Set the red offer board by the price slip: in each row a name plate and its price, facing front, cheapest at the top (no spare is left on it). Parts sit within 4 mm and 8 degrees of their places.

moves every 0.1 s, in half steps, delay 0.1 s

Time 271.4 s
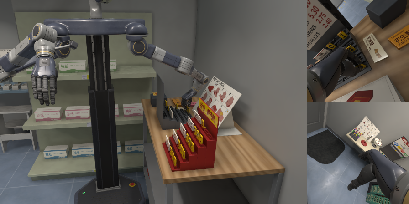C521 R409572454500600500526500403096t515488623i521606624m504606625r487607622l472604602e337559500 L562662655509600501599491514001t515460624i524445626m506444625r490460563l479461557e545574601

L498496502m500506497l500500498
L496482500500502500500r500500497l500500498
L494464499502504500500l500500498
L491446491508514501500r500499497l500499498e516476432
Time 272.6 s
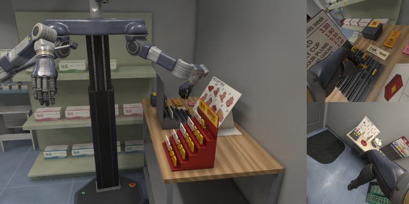C521 R409572454500600500526500403096t515488623i521606624m504606625r487607622l472604602e337559500 L555635633510598519589500454001t515460624i524445626m506445625r490458556l478458551e529570542

L479476400515548509500e372512399
L478478398515548509500e362510416
L480482395515548507500e355508435
L480482397515548507500e353504453
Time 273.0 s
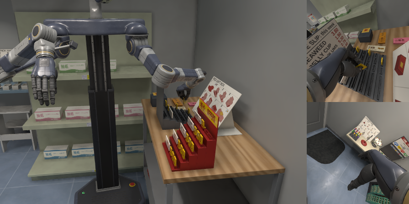C521 R409572454500600500526500403096t515488623i521606624m504606625r487607622l472604602e337559500 L551630613513596525569510428001t515460624i524445626m506445625r490457556l478458551e508572527

L480482397517550508500e357500471
L480480397517550506500e358498487
L481480399514548505500e368500502
L481480399514548505500e379500515
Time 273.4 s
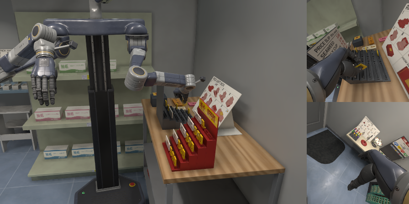C521 R409572454500600500526500403096t515488623i521606624m504606625r487607622l472604602e337559500 L547626590519593532537523410001t515460624i524445626m506445625r490457556l478458551e476572520

L483482399514550505500e390498524
L483482399514550505500e400500531
L483480399514550503500e413498534
L485480399512550503500i498507497e425498535
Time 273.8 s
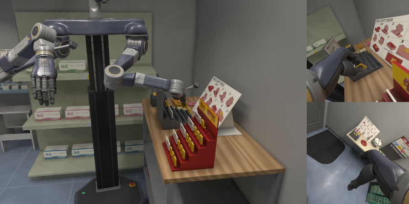C521 R409572454500600500526500403096t515488623i521606624m504606625r487607622l472604602e337559500 L543622568528590533501534406001t515460624i524445626m506445625r490457556l478458551e451572525

L487482401512550501500e439498534
L489482401512550501500e451498531
L491482400510550501500e459500530
L493484400510552501500e466502527
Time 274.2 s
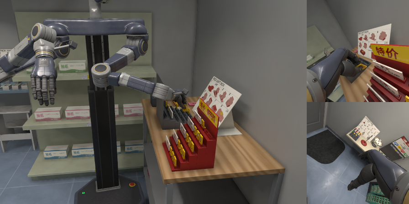C521 R409572454500600500526500403096t515488623i521606624m504606625r487607622l472604602e337559500 L540617545540587529466543416001t515461624i524445625m506445625r490457556l478458551e437572532

L499486402510552501500e474504522
L505488407512550501500e485508515
L514490412514550499500e495512511
L525500423516550497500e505520508
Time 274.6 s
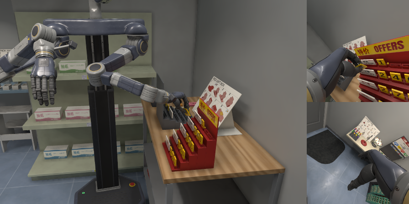C521 R409572454500600500526500403096t515488623i521606624m504606625r487607622l472604602e337560500 L540614523548585520438549439000t515461624i524445625m506445625r490457556l478458551e431572537

L538506436518546494500e513526505
L550514455517540492500e524536502
L558522471517536490500e530542503
L553526483513528491500
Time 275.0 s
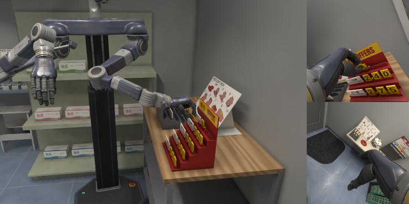C521 R409572454500600500526500403096t515488623i521606624m504606625r487607622l472604602e337559500 L549615507558580512424559475000t515461624i524445625m506445625r490457556l478458551e435580538

L542528494509520493500
L524524500506510495500
L510520503502504498500
L502512504
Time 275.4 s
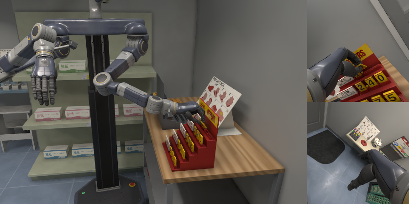C521 R409572454500600500526500403096t515488623i521606624m504606625r487607622l472604602e337559500 L556620505563577511424564488000t515461624i524445625m506445625r490457556l478458551e439585540

hold
L500500502
hold
hold
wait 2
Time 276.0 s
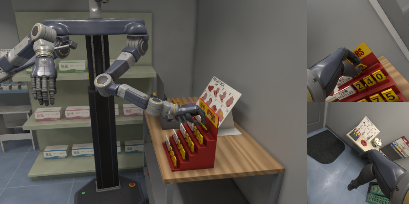C521 R409572454500600500526500403096t515488623i521606624m504606625r487607622l472604602e337559500 L557622505563577510424564489000t515461624i524445625m506445625r490457556l478458551e439587540

L502500504
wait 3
L504506504500498500500
L506514503500496500500
L506518503
